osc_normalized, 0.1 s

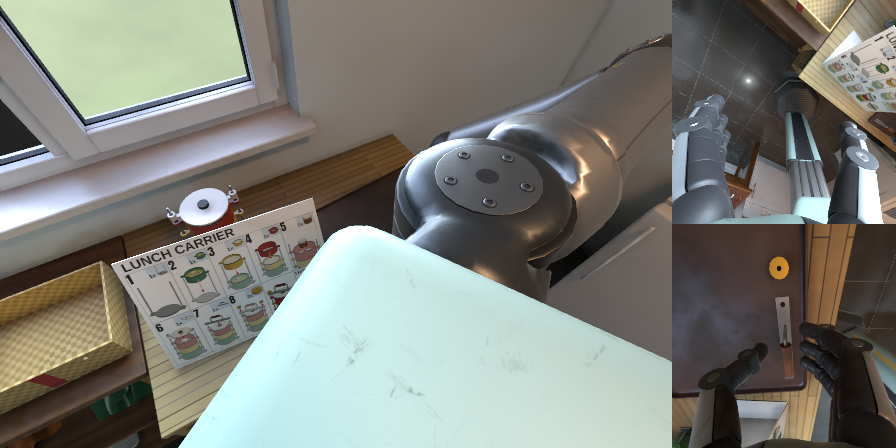R 138 -560 875, -1 -1 -100, -89 46 1, 36, tips 0 -28 145, 23 26 146, 0 26 146, -23 26 146. L 452 176 1317, 0 0 -100, 0 -100 0, 126, tips 0 76 145, 23 -74 147, 0 -74 147, -23 -74 147. Base. Head -60 54. Camera 89 -65 1597, 29 -51 -81, -87 -50 0

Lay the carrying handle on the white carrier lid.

[0.027, 0.053, -0.028, 0.000, 0.000, 0.000, 0.43, 0.000, 0.000, 0.000, 0.000, 0.000, 0.000, 0.000, 0.000, 0.000, 0.000, 0.000, 0.000, 0.000, 0.000, 0.000, 0.000, 0.000, 0.000, -1.00, 0.000, 0.000, 0.000, 0.000, 0.000, 0.000, 0.000, 0.000, 0.000, 0.000, 0.000, 0.000, 0.000, 0.000, 0.000, 0.000, 0.000]
